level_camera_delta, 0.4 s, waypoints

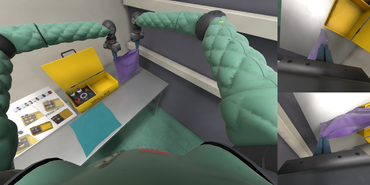R -13 427 859, 0 100 -1, -79 -1 -61, 2. L -190 429 686, 0 100 -1, -85 0 53, 2. Base. Head -5 52. Camera 753, 0 79 61, 100 0 0

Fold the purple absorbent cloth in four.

R485524539501489500502 L486523533501493500498 B500500500
